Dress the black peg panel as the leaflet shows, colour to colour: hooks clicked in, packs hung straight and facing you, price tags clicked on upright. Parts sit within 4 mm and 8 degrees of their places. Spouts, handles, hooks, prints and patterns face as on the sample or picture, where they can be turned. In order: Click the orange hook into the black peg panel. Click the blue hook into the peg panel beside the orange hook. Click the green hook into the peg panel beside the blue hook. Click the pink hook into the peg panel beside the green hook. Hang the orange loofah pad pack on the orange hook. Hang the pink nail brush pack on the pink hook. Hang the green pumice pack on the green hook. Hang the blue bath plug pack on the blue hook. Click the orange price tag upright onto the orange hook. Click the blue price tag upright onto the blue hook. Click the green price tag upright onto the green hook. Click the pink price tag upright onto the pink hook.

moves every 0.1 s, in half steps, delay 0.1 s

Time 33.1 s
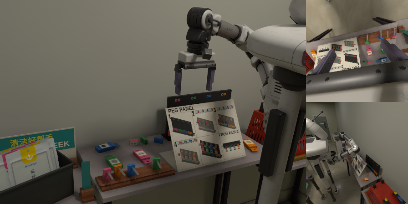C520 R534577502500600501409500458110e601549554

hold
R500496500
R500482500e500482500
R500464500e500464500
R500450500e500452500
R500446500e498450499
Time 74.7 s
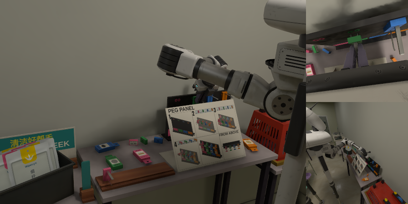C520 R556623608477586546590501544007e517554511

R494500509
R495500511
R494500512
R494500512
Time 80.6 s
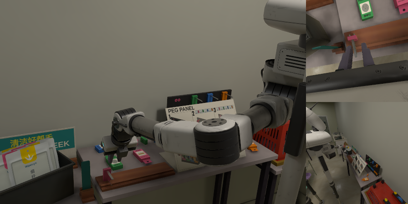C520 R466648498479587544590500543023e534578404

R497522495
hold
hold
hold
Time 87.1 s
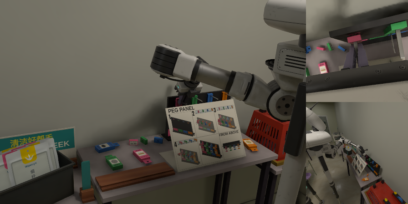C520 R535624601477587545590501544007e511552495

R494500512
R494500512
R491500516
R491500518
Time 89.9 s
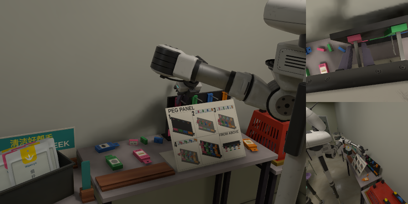C520 R535621600477587544590501544023e511549492

R546422451483544497500
R561432451476560497500
R570452454473570499500
R579474460471574503500
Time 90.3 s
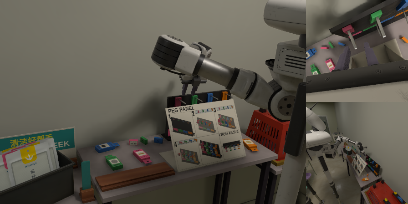C520 R547606589494593536600504507048e512542486

R585490465470574506500
R589504470472574509500
R591510473474574511500
R593514472473574514500
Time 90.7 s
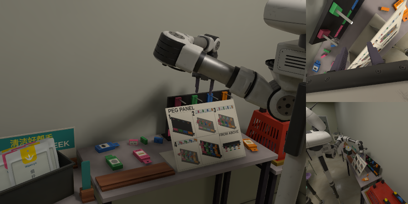C520 R565606583502598518590506456048e514542496

R592516470474572515500
R588516468478572518500
R585514465480572521500e533522582
R583512462484572523500e538526583
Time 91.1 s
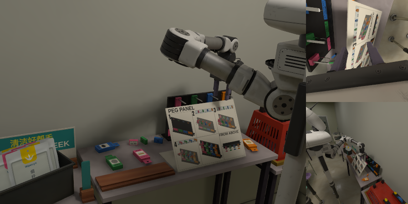C520 R583609576494600502555505417048e521542512

R583514462487572524500e548510579
R575518465491572526500e557488572
R569524466497572527500e564484568
R562536474502572528500e562492564
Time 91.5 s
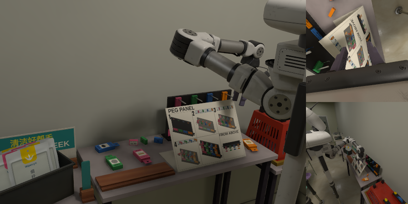C520 R597612570479598501513504401048e532542527

R558548482507572527500
R551560489510572525500
R547566494514572524500
R544572501516572523500
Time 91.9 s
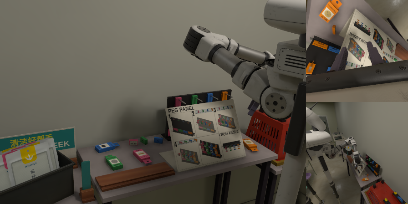C520 R609624567465590525456507410048e545542539

R542578505518572522500
R539582507519572521500
R539582507521572520500
R542584507521570520500
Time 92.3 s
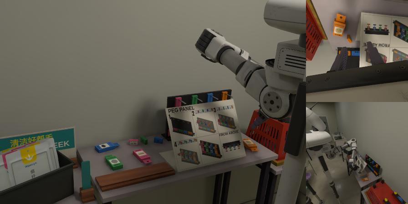C520 R616638568469581549421507439048e558548549

R543586506518568519500
R532580504515552514500
R518568502508530509500
R507544500505512504500
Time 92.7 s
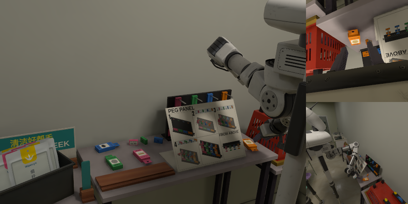C520 R624655569484571568403500477048e569558556

R503518500
hold
R500498500499500498500
R500500500
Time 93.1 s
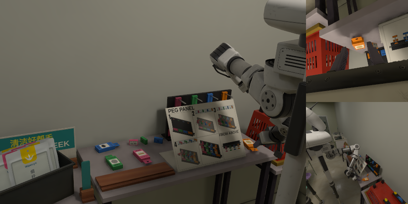C520 R624659569485570570402500480048e570560556

hold
hold
hold
R501500502
hold
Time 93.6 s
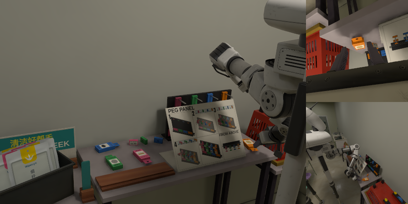C520 R624659570486571569402500480048e569560556

hold
hold
R496512512
R494526526
R492536537
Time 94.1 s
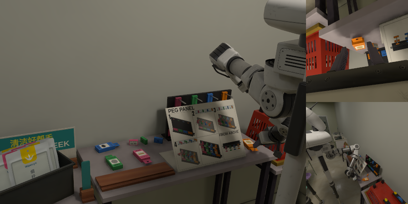C520 R624662573486570570402500480048e569561556

R492538537500502500500
R492536535
R495530531
R497518519
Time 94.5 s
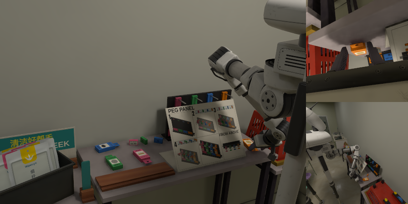C520 R622669580486570570402500481048e568564556

hold
hold
R500500500500500500481
R500500500
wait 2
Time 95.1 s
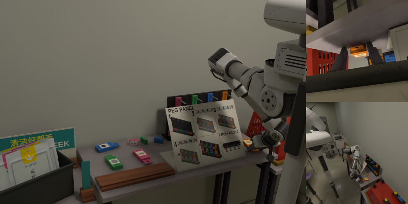C520 R622669580486571570402500481045e568565556

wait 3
R500500500500500500497
R500500500500500500497
hold
hold
R501470502499496498500
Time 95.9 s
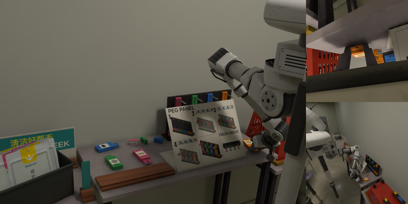C520 R622669580486571570402500481031e568565556

R504438502498488497500
R509416506492466489500
R517416510486444480500
R521430512483430475500
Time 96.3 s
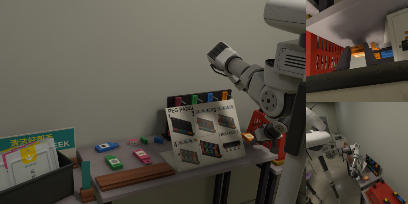C520 R624655581478575562409506460031e566556554

R522446511482426474500
R523456508483426473500
R525458507483426473500
R525460507483426473500
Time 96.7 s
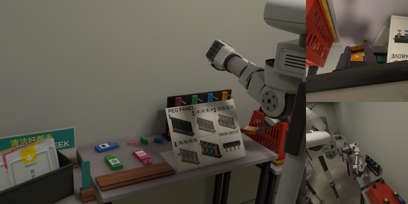C520 R628646583468586541437513423031e565557554

R521460510485426471500
R518462512488426472500
R515464514492426471500
R509468516495424472500
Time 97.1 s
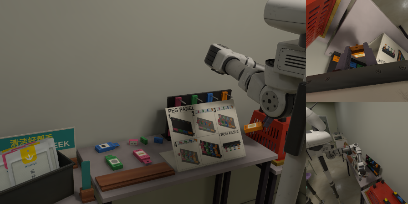C520 R633638584473595515488512402031e563561554

R501468519499424471500
R493472522505424472500
R486476525511426473500
R475482527513426474500
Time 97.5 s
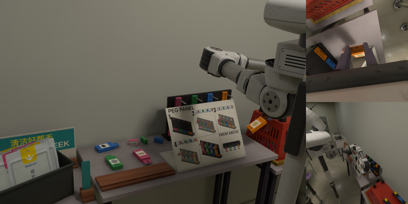C520 R632631589489599506548510413031e555563551

R467486530517426476500
R461490532521424478500
R457492532525424480500e446510464
R452492533525426480500
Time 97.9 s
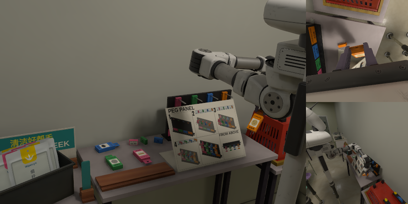C520 R624629595500598518587509451031e544564544

R452492536526426482500
R454492542526426485500
R456494545526424489500
R456492542528426495500
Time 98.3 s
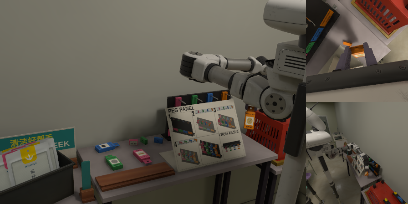C520 R616627602498594534600504495031e537565539

R454490539528430502500
R454496542522444507500
R454502549513462505500
R461510552507482503500
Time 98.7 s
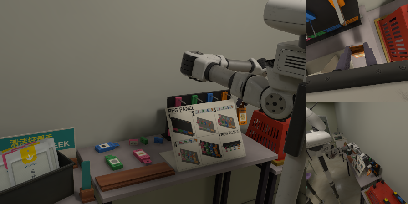C520 R607626611480587545592502539031e540564541

R471514549503494500500
R486510532
hold
hold
